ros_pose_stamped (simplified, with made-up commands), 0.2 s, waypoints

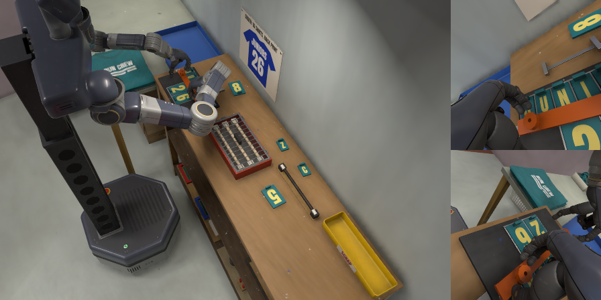R 467 23 45, 1 0 -100, -45 89 0, 38, tips 15 20 124, 24 73 125, 6 73 125, -10 40 66, -21 39 59. L 469 224 51, 0 0 -100, -97 -24 0, 69, tips 12 8 123, 24 -76 125, 6 -76 125, -10 -40 66, -21 -39 60. Base. Camera 45 -1088 1243, 27 54 -80, 89 -45 0
right_pose: {position: {x: 0.4670, y: 0.0231, z: 0.0446}, orientation: {x: -0.234, y: 0.972, z: -0.001, w: 0.003}}
right_gripper: {position: 0.0384}
right_thumb: {thumb_x: 0.0149, thumb_y: 0.0198, thumb_z: 0.1242}
right_index: {index_x: 0.0236, index_y: 0.0734, index_z: 0.1248}
right_middle: {middle_x: 0.0060, middle_y: 0.0731, middle_z: 0.1250}
right_ring: {ring_x: -0.0099, ring_y: 0.0402, ring_z: 0.0657}
right_little: {little_x: -0.0211, little_y: 0.0388, little_z: 0.0594}
left_pose: {position: {x: 0.4686, y: 0.2243, z: 0.0513}, orientation: {x: -0.788, y: 0.615, z: 0.001, w: 0.000}}
left_gripper: {position: 0.0688}
left_thumb: {thumb_x: 0.0125, thumb_y: 0.0080, thumb_z: 0.1227}
left_index: {index_x: 0.0237, index_y: -0.0757, index_z: 0.1255}
left_middle: {middle_x: 0.0063, middle_y: -0.0758, middle_z: 0.1254}
left_ring: {ring_x: -0.0099, ring_y: -0.0402, ring_z: 0.0665}
left_little: {little_x: -0.0214, little_y: -0.0390, little_z: 0.0601}
base: {forward: 0.0000, left: 0.0000, turn_left: 0.000}

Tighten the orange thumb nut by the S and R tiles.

right_pose: {position: {x: 0.4694, y: 0.0238, z: 0.0439}, orientation: {x: -0.233, y: 0.972, z: -0.005, w: -0.001}}
right_gripper: {position: 0.0383}
right_thumb: {thumb_x: 0.0149, thumb_y: 0.0194, thumb_z: 0.1243}
right_middle: {middle_x: 0.0060, middle_y: 0.0730, middle_z: 0.1250}
right_ring: {ring_x: -0.0100, ring_y: 0.0392, ring_z: 0.0649}
right_little: {little_x: -0.0208, little_y: 0.0393, little_z: 0.0584}
left_pose: {position: {x: 0.4709, y: 0.2246, z: 0.0593}, orientation: {x: -0.786, y: 0.618, z: 0.000, w: -0.002}}
left_gripper: {position: 0.0527}
left_thumb: {thumb_x: 0.0145, thumb_y: -0.0130, thumb_z: 0.1247}
left_index: {index_x: 0.0237, index_y: -0.0765, index_z: 0.1255}
left_middle: {middle_x: 0.0062, middle_y: -0.0765, middle_z: 0.1254}
left_ring: {ring_x: -0.0097, ring_y: -0.0403, ring_z: 0.0668}
left_little: {little_x: -0.0210, little_y: -0.0390, little_z: 0.0597}
